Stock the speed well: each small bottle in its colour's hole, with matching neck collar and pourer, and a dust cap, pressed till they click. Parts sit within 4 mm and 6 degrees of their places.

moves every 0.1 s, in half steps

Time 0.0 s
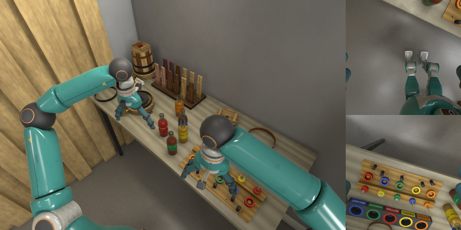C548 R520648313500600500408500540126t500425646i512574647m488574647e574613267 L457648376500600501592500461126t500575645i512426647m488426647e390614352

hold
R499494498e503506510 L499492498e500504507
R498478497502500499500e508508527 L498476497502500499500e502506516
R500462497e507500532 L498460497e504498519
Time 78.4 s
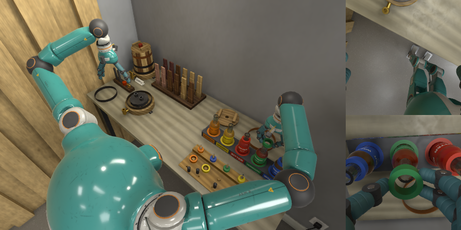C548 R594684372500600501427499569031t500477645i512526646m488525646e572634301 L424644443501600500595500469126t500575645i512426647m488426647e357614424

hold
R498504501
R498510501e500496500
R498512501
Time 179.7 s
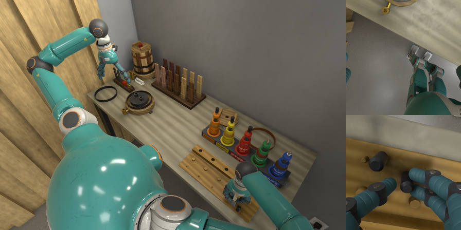C548 R555724328500600500412500548013t500484645i512514647m488514647e570640259 L424644443501600500595500469126t500575645i512426647m488426647e357615424

Rt500504500i500494500m500495500
Rt500504500i500494500m500495500
Rt500502500i500494500m500495500
Ri500498499m500498499
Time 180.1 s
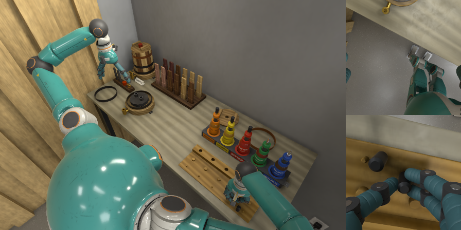C548 R555724329500600500412500548006t500486646i512509648m488510647e570640259 L424644443501600500595500469126t500575645i512426647m488426647e357615424

Rt500505498i500497498m500497498
Rt500508496i500495497m500495497
Rt500510496i500494497m500494497
Ri500493497
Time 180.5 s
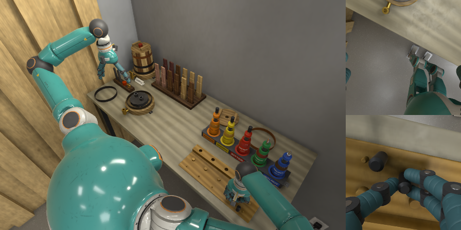C548 R555724328500600500412500548005t500487645i512509647m488509646e570640259 L424644443500600500595500469126t500575645i512426647m488426647e357615424

R500496500t500508497m500494498
R500480500
R502460503
R510436513500504500500
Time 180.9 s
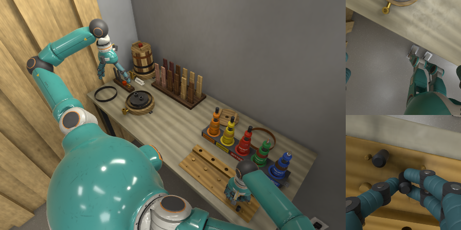C548 R556720329500600500412500548004t500488645i512509647m488510647e569638259 L424644443500600500595500469126t500575645i512426647m488426647e357615424

R520420523501506502500
R533412538501508502500
R543410548500510503500
R546412555500510503500e510480543
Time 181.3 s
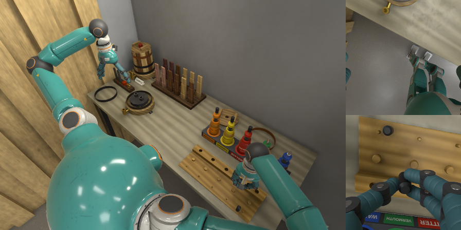C548 R561704335500600501415499552004t500488645i512509647m488510647e570633262 L424644443501600500595500469126t500575645i512426647m488426647e357615424

R549416558501510502500e510482550
R553418560501512502500e510486553
R556422561501512502500e510488560
R558424564501512502500
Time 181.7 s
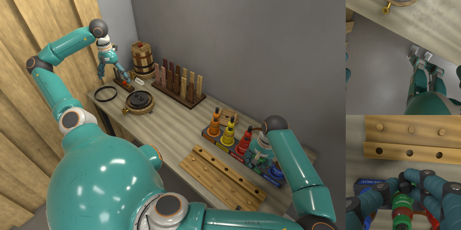C548 R574684349498600502420497560004t500488645i512509647m488510647e572629273 L424644443501600500595500469126t500575645i512426647m488426647e357614424

R558430564501512502500
R560430567503512500500
R562438569502510499500
R559456566500508500500
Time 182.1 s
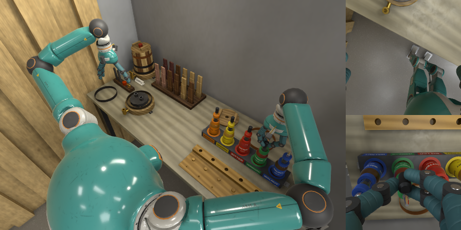C548 R586669363497600503425496566004t500488645i512509647m488509647e572627291 L424644443500600500595500469126t500575645i512426647m488426647e357615424

R553476558500508500500
R535502536
R518518517
R507516502
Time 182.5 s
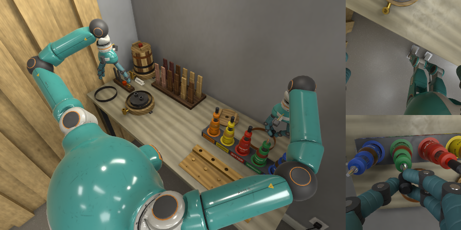C548 R594668372496600502427496569003t500488645i512507646m488510647e571627303 L424644443500600500595500469126t500575645i512426647m488426647e357615424

hold
R500500500502502499500i500496498m500493497
hold
hold
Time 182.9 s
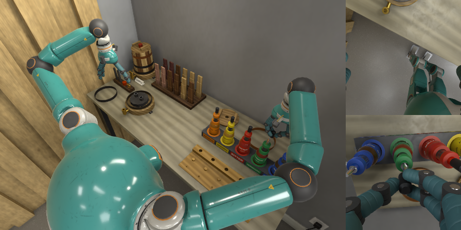C548 R594669372497600503428496569003t500488645i512507646m488510647e571627302 L424644443501600500595500469126t500575645i512426647m488426647e357615424

R497506500503500500500
R494510499
R496510498503500500500e502498489
R497508500
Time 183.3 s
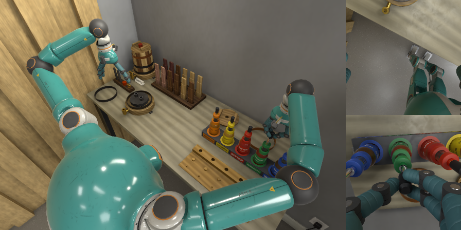C548 R593670372497600505428494569003t500488645i512508646m488510647e571628300 L424644443501600500595500469126t500575645i512426647m488426647e357615424

R500510500502500499500
R498516501
R500520500
R500522500
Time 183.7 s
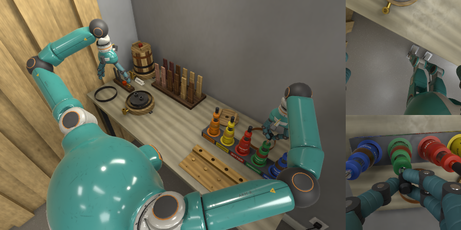C548 R593673372497600505428494569003t500488645i512508646m488510647e571629299 L424644443500600500595500469126t500575645i512426647m488426647e357614424

R500522500
R500520500
R500516500
R500512500
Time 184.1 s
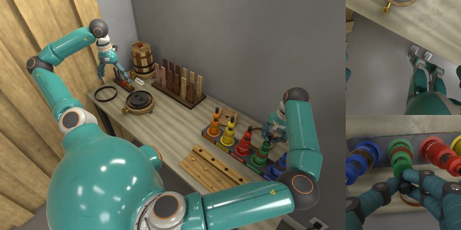C548 R593678372497600505428494569003t500488645i512508646m488510647e572631299 L424644443500600500595500469126t500575645i512426647m488426647e357614424

hold
hold
Rt500506498i500498500m500494498
Rt500502499i500499500m500498499
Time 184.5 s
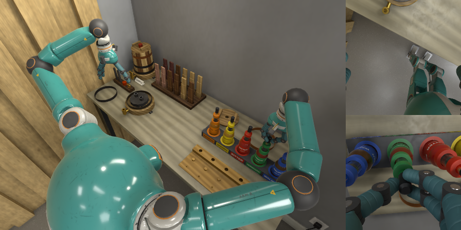C548 R593678372497600506428494569003t500488645i512508646m488510647e572631299 L424644443501600500595500469126t500575645i512426647m488426647e357614424

Rt500499500i500501500m500501500
Rt500498500i500502500m500502500
Rt500497500i500503500m500503500
Rt500496500i500505500m500504500
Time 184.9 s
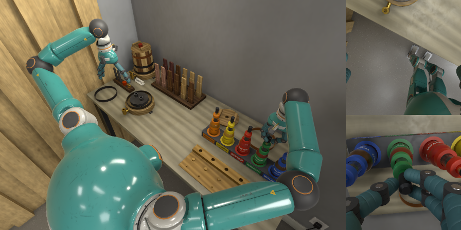C548 R593678372497600505428494569007t500486645i512509646m488512647e572631299 L424644443500600500595500469126t500575645i512426647m488426647e357614424

Rt500488500i500516500m500515500
Rt500480500i500524500m500523499
Rt500482500i500522500
Ri500514500m500513500
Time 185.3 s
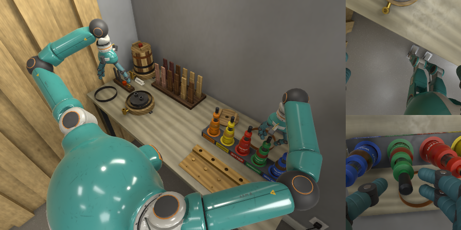C548 R593678372497600505428494569044t500469645i512529646m488530646e572631299 L424644443500600500595500469126t500575645i512426647m488426647e357614424

Rt500495500i500506500m500505500
hold
R501504502
R501522502497500500500
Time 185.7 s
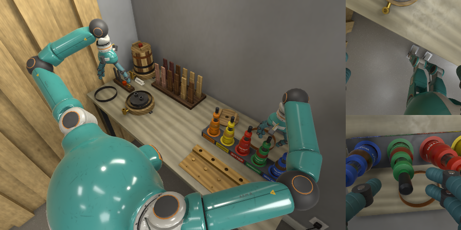C548 R593679372497600505428494569053t500464645i512535646m488535646e572631299 L424644443501600500595500469126t500575645i512426647m488426647e357614424

R501544502495500496500
R502564503492500496500
R502572503492500496500
R501568502
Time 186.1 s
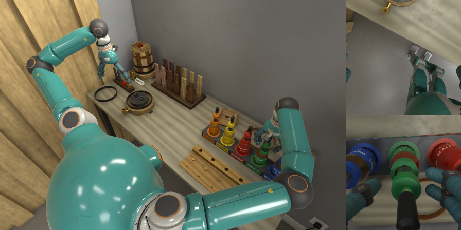C548 R594693373500600500428500569053t500464645i512535646m488535646e572637301 L424644443500600500595500469126t500575645i512426647m488426647e357614424

R500554500
R502538499
R500526500e500504500
R500518500
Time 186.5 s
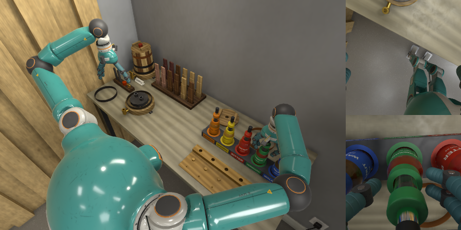C548 R594699373500600501428500569053t500464645i512535646m488535646e572640301 L424644443501600500595500469126t500575645i512426647m488426647e357614424

R500524500
R502532499
R500534497
R500536497
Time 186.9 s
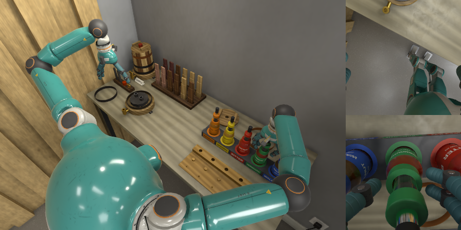C548 R594699373500600502428499569053t500464645i512535646m488535646e572640301 L423644443501600500595500469126t500575645i512426647m488426647e357614424

hold
hold
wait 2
R499514496t500505500i500492500m500492500
R499488496i500490500m500490500
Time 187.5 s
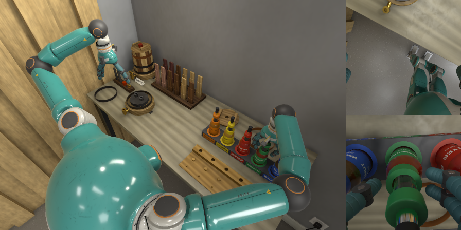C548 R594699373500600501428499569052t500465645i512534646m488534646e572640301 L423644443500600500595500469126t500575645i512426647m488426647e357614424

R502446499i500495500m500495500
R500404500t500505500i500495500m500495500
R499382498t500505500
R494392495t500502500i500500501m500500501e491446504
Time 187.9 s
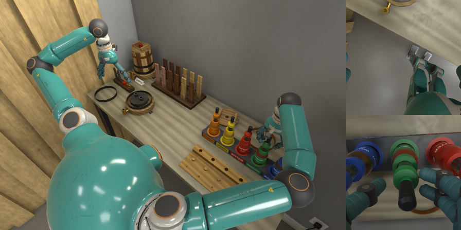C548 R594682373500600501428500569038t500471645i512526646m488527646e572633301 L423644443501600500595499469126t500575645i512426647m488426647e357615424

R480424470t500503500i500497500m500497500
R464462442i500499500m500499500
R454506422t500503499i500497499m500497499
R446536415t500501500i500500499m500499500
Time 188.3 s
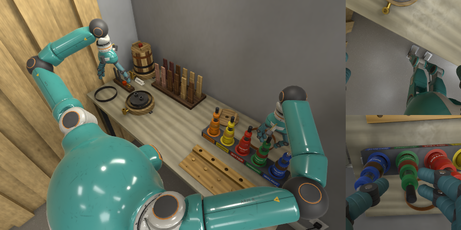C548 R588672364500600501428500569034t500474645i512525647m488525647e572627290 L424644443501600500595500469126t500575645i512426647m488426647e357614424

R445556416i500501500
R447560420i500501500m500501500e493506410
R448564421e486500415
R450568423e483498420
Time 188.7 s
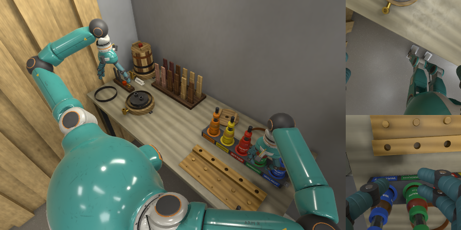C548 R577683346500600500428500569033t500474645i512525646m488525647e571629269 L424644443501600500595499469126t500575645i512426647m488426647e357614424

R452572423
R454576425
R454576429
R458580434
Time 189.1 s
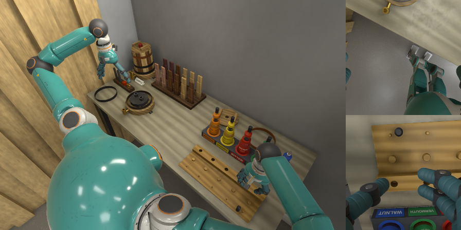C548 R567698330500600501428500569034t500474645i512525646m488525646e566629254 L424644443501600500595500469126t500575645i512426647m488426647e357615424

R465576446
R473570458
R484554475
R493538488
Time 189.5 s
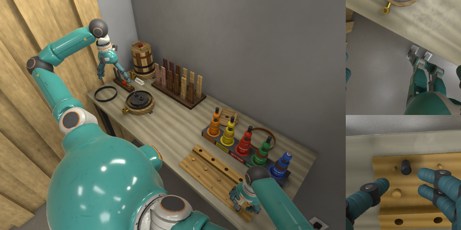C548 R559715319499600501428499569034t500474645i512525646m488525646e564630248 L424644443501600500595500469126t500575645i512426647m488426647e357615424

R498518497499500498500
R500506500
hold
hold
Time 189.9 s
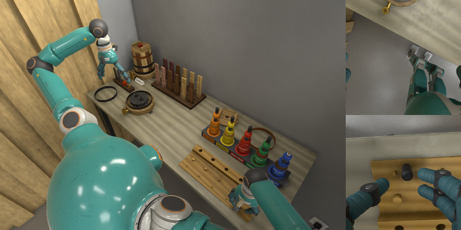C548 R559717318500600500428500569034t500474645i512525646m488525646e564631249 L424644443501600500595500469126t500575645i512426647m488426647e357615424

R500512500t500504500i500497500m500496500
R500522500i500496500m500495500
R499528498t500504500
R500526500t500504500i500496500m500495500
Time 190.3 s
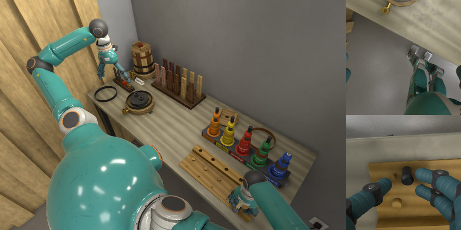C548 R559721318500600500428500569027t500478645i512522646m488522646e565633250 L424644443501600500595500469126t500575645i512426647m488426647e357615424

R500520500t500504500i500496500m500495500
R500514500t500504500i500496500
Rt500504500i500496500m500495500
Rt500504500i500496500m500495500
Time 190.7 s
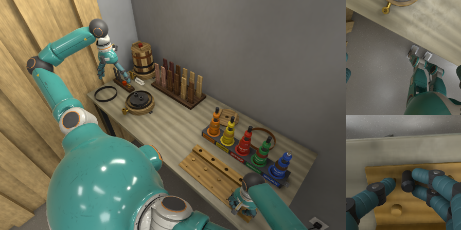C548 R559724318500600500428500569018t500482645i512518646m488517646e566635250 L424644443501600500595500469126t500575645i512426647m488426647e357615424

Rt500504500i500496500m500495500
Rt500504500i500496500m500495500
Rt500504500i500496500m500495500
Rt500504500i500496500m500495500
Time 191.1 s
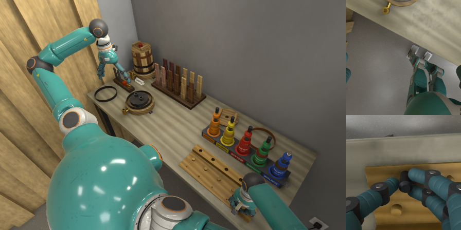C548 R559724318500600500428500569009t500487645i512514646m488511647e566635250 L424644443501600500595500469126t500575645i512426647m488426647e357615424

Rt500499500i500501500m500495500
Rt500499500i500501500m500494500
Rt500502499i500499499m500499499
Rt500507498i500496499m500497498
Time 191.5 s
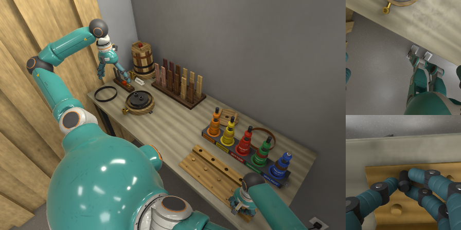C548 R559724318500600500428500569008t500486646i512514646m488508647e566635250 L424644443501600500595500469126t500575645i512426647m488426647e357615424

Rt500506498
hold
Ri500495499m500497499
Rt500505498i500494498m500496498
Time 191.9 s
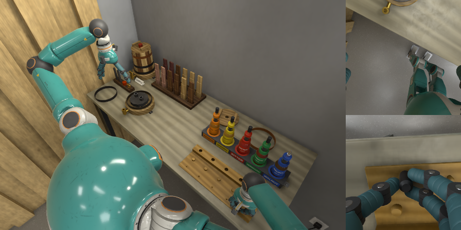C548 R559724318500600500428500569006t500488645i512513647m488508646e566635250 L424644443500600500595500469126t500575645i512426647m488426647e357615424

Rt500506498
hold
hold
R500482500
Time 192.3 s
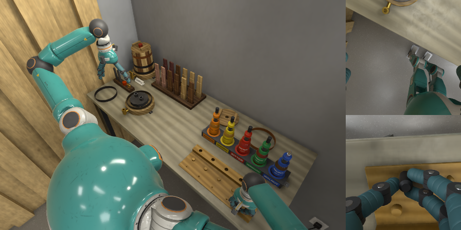C548 R559724318500600500428500569005t500488645i512513647m488508646e566635250 L424644443500600500595500469126t500575645i512426647m488426647e357615424

R501462502i500494498
R509440508
R521428514
R538420527501500502500t500507497
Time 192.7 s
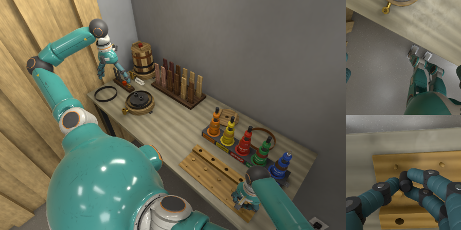C548 R560715319500600500428500569005t500488645i512513647m488508646e564630249 L424644443501600500595500469126t500575645i512426647m488426647e357615424

R548418537
R555420544i500493497e512488529
R559424546501498502500m500496498
R562426546t500507497
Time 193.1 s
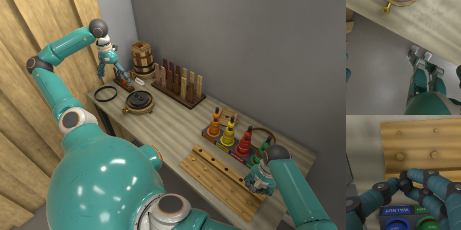C548 R573695329499600501427499569005t500488645i512513646m488508646e566627254 L424644443501600500595500469126t500575645i512426647m488426647e357614424

R562430546501500502500
R563430548501500502500
R566434551501500502500t500508497i500493497m500495499
R567436552i500492497
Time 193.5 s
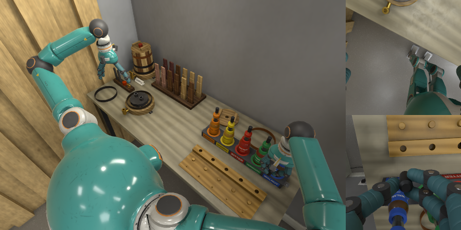C548 R586680339497600502427497569005t500488645i512513646m488508646e570628266 L424644443500600500595500469126t500575645i512426647m488426647e357614424

R568440551
R571444552500500500500e508488581
R572450553503500500500e505484586
R567466550
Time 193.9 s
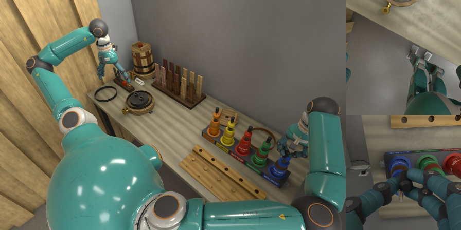C548 R601668351496600503427495568004t500488645i512513646m488507647e572626283 L424644443500600500595500469126t500575645i512426647m488426647e357614424

R557488542
R538506527
R518518511
R506516501
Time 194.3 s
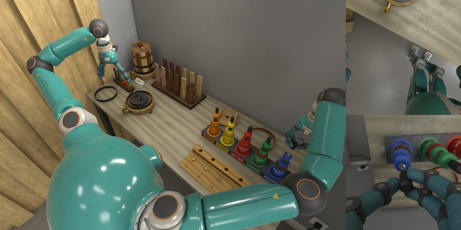C548 R610668357496600503427495568004t500488645i512513646m488507647e572627294 L424644443500600500595500469126t500575645i512426647m488426647e357614424

hold
hold
hold
R500508500
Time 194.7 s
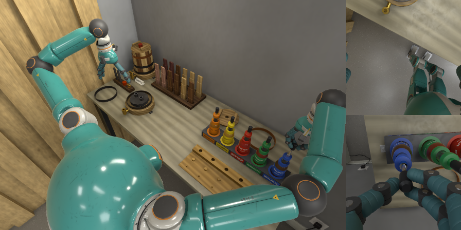C548 R610669357497600503427496568004t500488645i512513646m488507647e572627294 L424644443501600500595500469126t500575645i512426647m488426647e357614424

R500514500497500500500
R500516500
R501518502
R500520500
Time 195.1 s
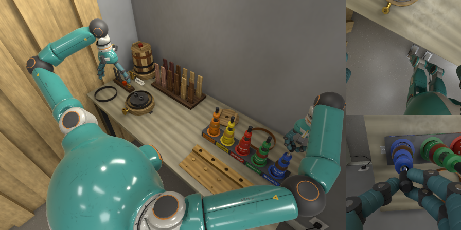C548 R610673357497600502427497569004t500488645i512513646m488507647e572628294 L424644443500600500595500469126t500575645i512426647m488426647e357614424

R500522500
R500522500
R500520500
R500516500
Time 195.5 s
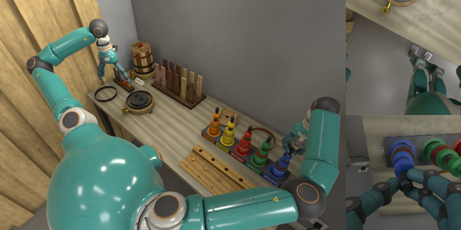C548 R610677357497600502427497568004t500488645i512513646m488507647e573630293 L424644443500600500595500469126t500575645i512426647m488426647e357614424

R500512500
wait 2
Rt500506498i500494498m500497499
Rt500502499i500498499m500499499
Rt500499500i500501500m500501500
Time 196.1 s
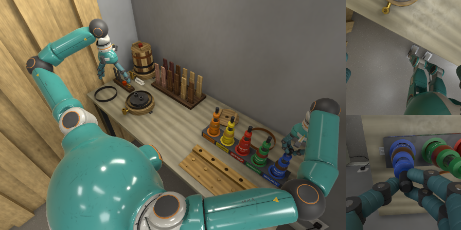C548 R610678357497600502427497569005t500488645i512513646m488508647e573631293 L424644443501600500595500469126t500575645i512426647m488426647e357614424

Rt500498500i500502500m500502500
Rt500497500i500503500m500503500
Rt500496500i500504500m500505500
Rt500488500i500513500m500517500
Rt500481500i500520500m500525500
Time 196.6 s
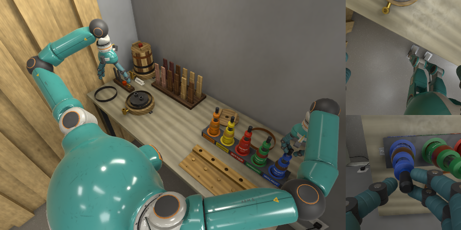C548 R610678357497600502427497568016t500482645i512518646m488514647e573631293 L424644443500600500595500469126t500575645i512426647m488426647e357614424

Rt500481500
Ri500510500
Ri500504500
Rt500498500
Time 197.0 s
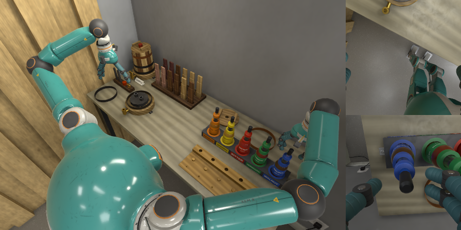C548 R610678357497600502427497568052t500465646i512534646m488534647e573631293 L424644443500600500595500469126t500575645i512426647m488426647e357614424

R500504500
R500522500499500498500
R500544500498500497500
R500564503498500497500
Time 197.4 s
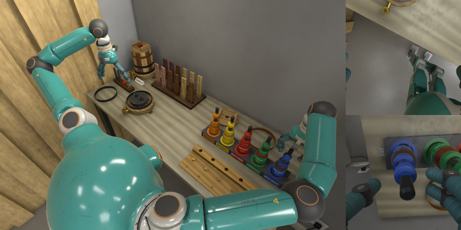C548 R610683357498600501427498569054t500464645i512535646m488535646e573633292 L424644443501600500595500469126t500575645i512426647m488426647e357614424

R501574502498502497500e502524496
R500568500
R500554500
R500538500
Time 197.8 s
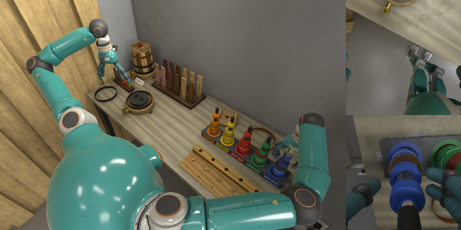C548 R610696357500600500428500569054t500464645i512535646m488535646e573638292 L424644443501600500595500469126t500575645i512426647m488426647e357614424

R500524500
R500518500
R500526500
R500532500
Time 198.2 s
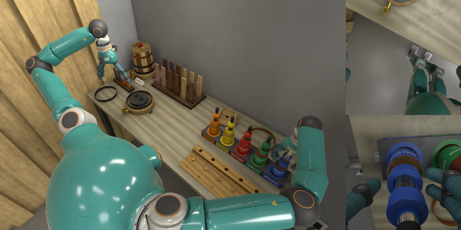C548 R610699357500600501428499569054t500464645i512535646m488535646e573640292 L423644443501600500595499469126t500575645i512426647m488426647e357614424

R500536497
R500536497
hold
hold
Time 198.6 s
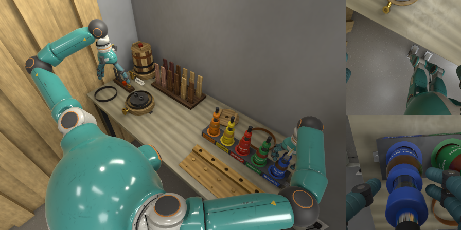C548 R610699358500600502428499569054t500464645i512535646m488535646e573640292 L423644443500600500595500469126t500575645i512426647m488426647e357614424

hold
hold
R499518496t500494500i500506500m500506500
R499496496
R500460497
